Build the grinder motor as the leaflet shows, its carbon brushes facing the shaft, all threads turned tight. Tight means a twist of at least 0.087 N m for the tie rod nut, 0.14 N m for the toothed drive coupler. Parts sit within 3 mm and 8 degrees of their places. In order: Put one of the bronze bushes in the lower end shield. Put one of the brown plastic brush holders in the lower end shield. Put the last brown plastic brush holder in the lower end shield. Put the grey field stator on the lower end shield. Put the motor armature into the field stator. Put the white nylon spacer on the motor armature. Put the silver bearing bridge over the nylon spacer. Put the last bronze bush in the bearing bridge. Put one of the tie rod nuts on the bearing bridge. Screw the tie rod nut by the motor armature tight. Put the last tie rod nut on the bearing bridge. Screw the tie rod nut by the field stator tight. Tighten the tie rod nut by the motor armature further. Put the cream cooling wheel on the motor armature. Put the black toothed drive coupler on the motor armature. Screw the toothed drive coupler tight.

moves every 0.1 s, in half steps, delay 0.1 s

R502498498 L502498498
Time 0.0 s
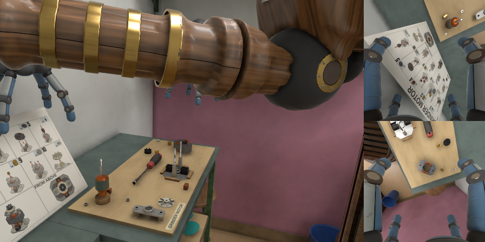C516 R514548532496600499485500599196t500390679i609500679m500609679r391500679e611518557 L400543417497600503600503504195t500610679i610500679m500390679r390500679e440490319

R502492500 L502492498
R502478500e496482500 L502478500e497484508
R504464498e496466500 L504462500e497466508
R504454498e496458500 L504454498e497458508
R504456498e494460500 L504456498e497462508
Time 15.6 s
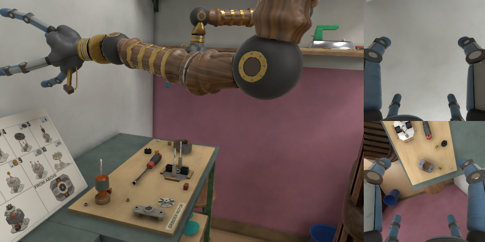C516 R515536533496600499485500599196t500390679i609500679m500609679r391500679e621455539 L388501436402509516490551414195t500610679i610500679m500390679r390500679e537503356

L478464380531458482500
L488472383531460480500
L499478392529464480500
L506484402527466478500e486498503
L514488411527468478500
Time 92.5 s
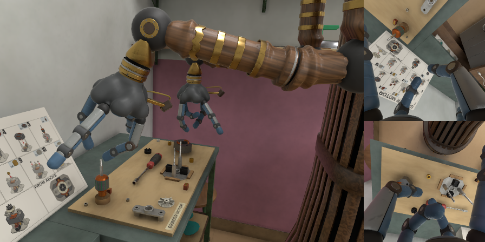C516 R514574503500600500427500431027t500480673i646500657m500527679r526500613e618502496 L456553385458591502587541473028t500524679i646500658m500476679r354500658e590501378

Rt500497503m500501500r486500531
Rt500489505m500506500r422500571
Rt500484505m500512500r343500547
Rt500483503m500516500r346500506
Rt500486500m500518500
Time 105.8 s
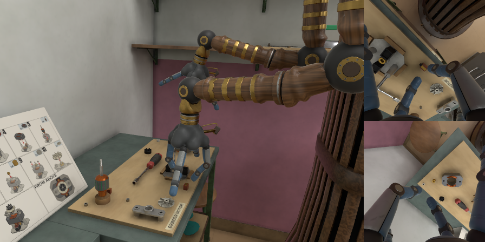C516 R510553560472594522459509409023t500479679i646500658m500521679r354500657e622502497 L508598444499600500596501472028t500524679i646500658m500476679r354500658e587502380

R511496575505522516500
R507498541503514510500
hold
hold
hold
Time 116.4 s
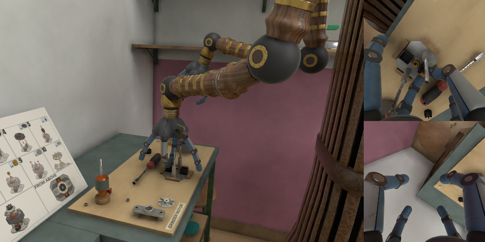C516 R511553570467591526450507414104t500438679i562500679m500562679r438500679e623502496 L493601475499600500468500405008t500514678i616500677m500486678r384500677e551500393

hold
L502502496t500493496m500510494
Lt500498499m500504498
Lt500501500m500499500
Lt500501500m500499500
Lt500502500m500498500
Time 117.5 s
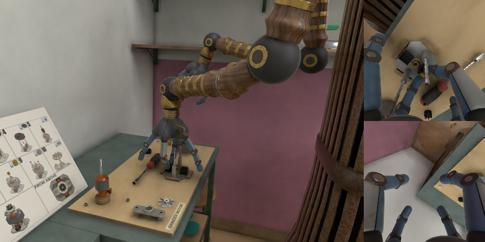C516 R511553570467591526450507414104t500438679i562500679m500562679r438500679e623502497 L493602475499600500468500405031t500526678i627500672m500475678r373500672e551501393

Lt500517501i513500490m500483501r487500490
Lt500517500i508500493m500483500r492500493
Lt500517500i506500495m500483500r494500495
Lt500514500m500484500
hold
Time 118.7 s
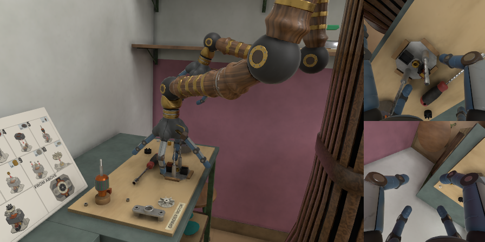C516 R511553570467591526450507414104t500438679i562500679m500562679r438500679e623502496 L493601475499600500468500405100t500560679i646500657m500440679r354500657e551501393

L500478498500502500500
L498470496500504500500
L497468492500508500500
L481472477504516504500
L465476460505526508500
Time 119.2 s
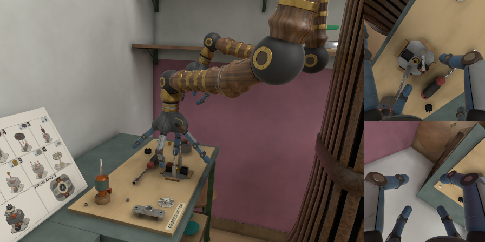C516 R511553570467591526450507414104t500438679i562500679m500562679r438500679e623502496 L491594473498600501461500408100t500560679i646500657m500440679r354500657e554501391

L453480447507530512500
L448482442507530514500
L444484436505530516500
L440482434499532514500
L434484434491530507500
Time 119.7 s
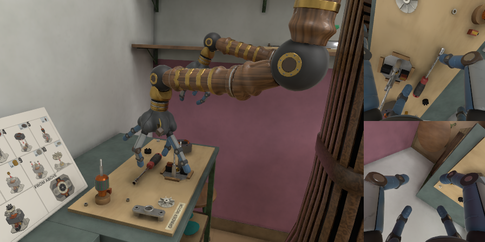C516 R511553570467591526450507414104t500438679i562500679m500562679r438500679e623502497 L475589457488599508436498424100t500560679i646500657m500440679r354500657e563503385

L434486436486530499500
R500498498 L440488442485528491500
L443488444483526487500
L449490449483526483500
L453496453487526483500
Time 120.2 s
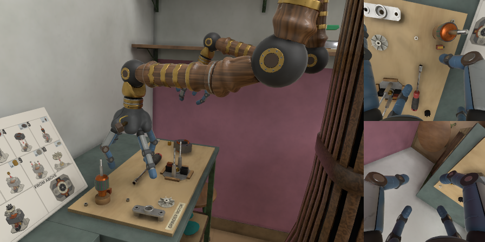C516 R511553570467591526450507414104t500438679i562500679m500562679r438500679e623502497 L459587442497600496417495445100t500560679i646500657m500440679r354500657e548501387

L464512464491524487500e430482501
L478532474493520491500e446484500
L489550485496510496500
L498554496
L502534498
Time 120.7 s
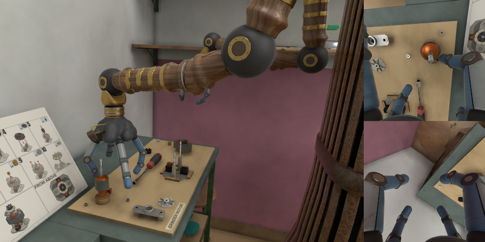C516 R511553570467591526450507414104t500438679i562500679m500562679r438500679e623502496 L453597436504599491410500457100t500560679i646500657m500440679r354500657e535497388

L504510500
L504500500
hold
L502500498
L500512500
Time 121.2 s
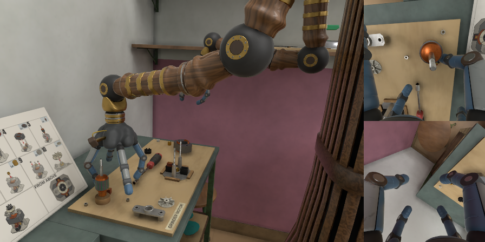C516 R511553570467591526450507414104t500438679i562500679m500562679r438500679e623502496 L453598436503600491410499457100t500560679i646500657m500440679r354500657e535497388

L500524500
L502530500
L502528498
L500520498
L500514498
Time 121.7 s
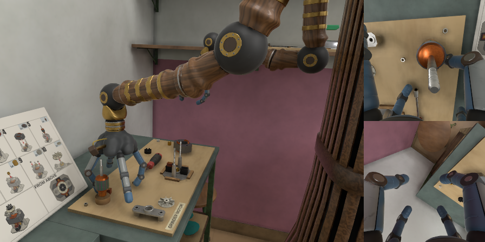C516 R511553570467591526450507414104t500438679i562500679m500562679r438500679e623502496 L453605436504600491410499457100t500560679i646500657m500440679r354500657e532496390

L502508498
L504504498
L506502498
L510502501
L512502503
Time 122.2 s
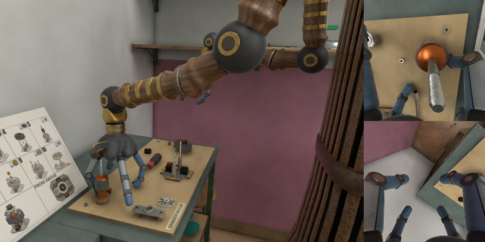C516 R511553570467591526450507414104t500438679i562500679m500562679r438500679e623502496 L454607437504600491410499457098t500560679i646500657m500442678r354500657e532496390

L516500503
L518500505m499496501
L520500505
L522500505
L522502507m500496501
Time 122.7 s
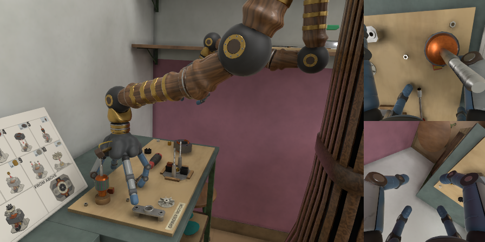C516 R511553570467591526450507414104t500438679i562500679m500562679r438500679e623502496 L458607438503600491410499457098t500560679i646500657m500442679r354500657e535497390

L522502507m500496501
L524502506
L524502506m500495501
L524502508
L522502505
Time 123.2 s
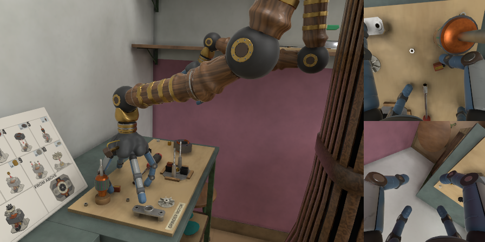C516 R511553570467591526450507414104t500438679i562500679m500562679r438500679e623502496 L463607441504600491410500457099t500560679i646500657m500441678r354500657e539498389

L522502505m500495501
L518502505
L516502503
L514502501
L510500501m500495502
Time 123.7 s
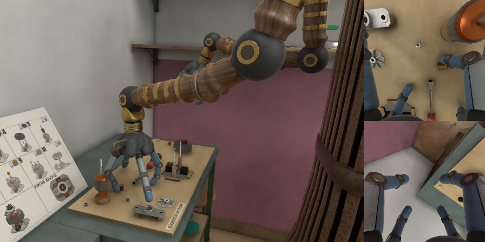C516 R511553570467591526450507414104t500438679i562500679m500562679r438500679e623502496 L467607442504600491410500457099t500560679i646500657m500441679r354500657e542499389

L504498498
L500492496
L498480494
L494468496m500501499
L492462493m500503499
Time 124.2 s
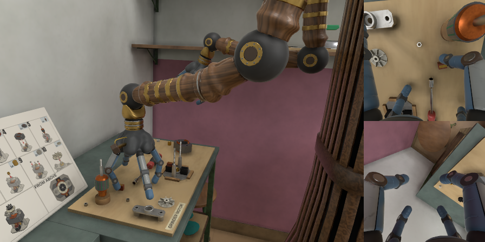C516 R511553570467591526450507414104t500438679i562500679m500562679r438500679e623502497 L466603442503600491410499457104t500560679i646500657m500437680r354500657e544499388

L490464493m500504499
L494478496
hold
hold
L498496498500486502500t500497500m500504500
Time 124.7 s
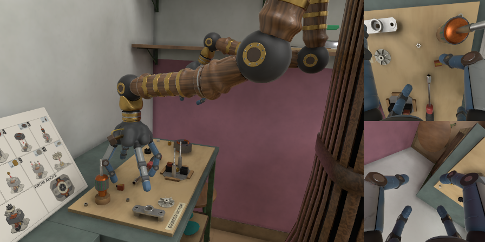C516 R511553570467591526450507414104t500438679i562500679m500562679r438500679e623502497 L465598441503600491410499457100t500560679i646500657m500440679r354500657e544500388

L496492498502472504500t500491500m500509500
L496492498502466504500t500488500m500513500
L494494498502466502500t500488500m500513500
L492494495502466502500t500488500m500513500
L490494495502468504500t500488500m500513500
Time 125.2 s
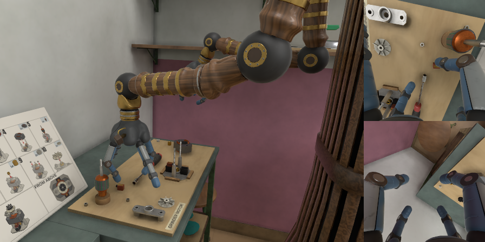C516 R511553570467591526450507414104t500438679i562500679m500562679r438500679e623502496 L463596441503600493427498432068t500544679i646500657m500456679r354500657e544500388

L492496497502468504500t500488500m500513500
L492496497502466504500t500487500m500514499
L490498495502466502500t500488500m500512499
L490498495502466502500t500496498i499500501m500506497r501500501
L490498497502466502500t500498500i501500500m500502500r499500500
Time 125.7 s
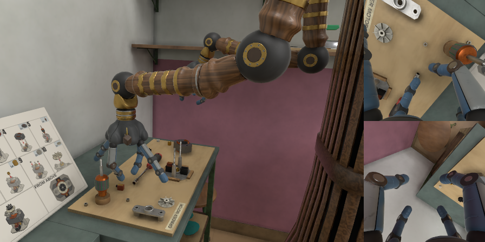C516 R511553570467591526450507414104t500438679i562500679m500562679r438500679e623502496 L460596440502600496453497412032t500526679i646500658m500474678r354500658e543499388

L490498497502466504500t500498499i500500501m500502499r500500501
L490498495502468504500t500493498i497500503m500507497r503500503
L490500495502468502500t500499500i499500500m500501500r501500500
L490500497502466502500t500501500m500501500
L492500497502466502500t500497498i498500502m500505498r502500502
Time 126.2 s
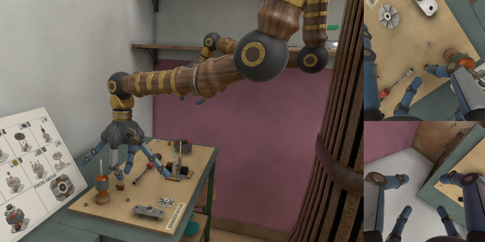C516 R511553570467591526450507414104t500438679i562500679m500562679r438500679e623502496 L457596440500600497483498401027t500523678i642500661m500477677r358500661e542499388

L492502495502466502500t500501501i504500497m500498501r496500497
L492502495502468502500t500498499i503500497m500502499r497500497
L494504498504468502500t500495498i498500501m500507497r502500501
L496506498504468502500t500492496i493500505m500511495r507500505
L500504496502480500500i493500505r507500505
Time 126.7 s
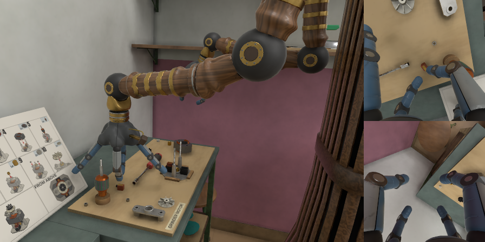C516 R511553570467591526450507414104t500438679i562500679m500562679r438500679e623502496 L454597440499600500515500401013t500517675i635500666m500485674r365500666e542499389

L500500498500494500500t500506503i510500491m500493504r490500491
Lt500508505i512500491m500489506r488500491
Lt500507504
L504502498
L504512496500502500500i505500495m500498501r495500495
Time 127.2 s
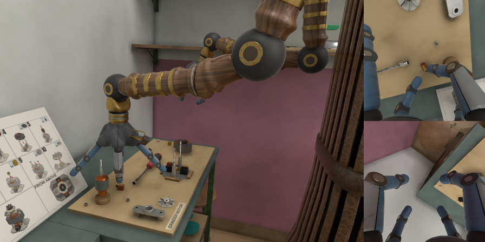C516 R511553570467591526450507414104t500438679i562500679m500562679r438500679e623502496 L454598440499600500518500402027t500524679i643500661m500477678r357500661e541499389

L504524496500504500500
L502532498
L502532498
L500524498
L500514498
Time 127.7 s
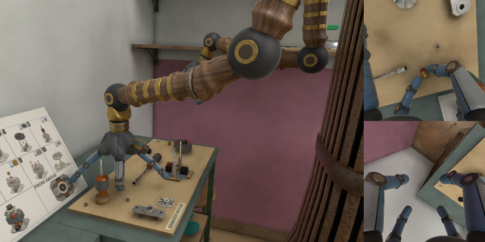C516 R511553570467591526450507414104t500438679i562500679m500562679r438500679e623502496 L455606440500600499516500401028t500524679i646500657m500476679r354500657e539498390

L502506498
Lr501500501
Lr500500501
hold
Lt500497500m500503500
Lt500495500m500505500
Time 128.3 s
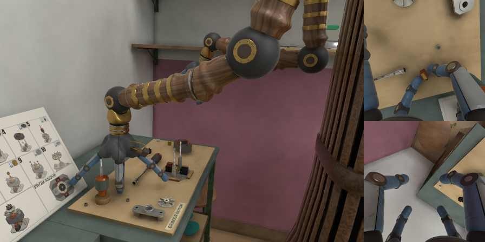C516 R511553570467591526450507414104t500438679i562500679m500562679r438500679e623502496 L455606440499600500516500401027t500523679i646500657m500477679r354500658e539498390

Lt500495500m500505500
Lt500495500m500505500
Lt500495500m500505500
Lt500495500m500506500
Lt500495500m500506500
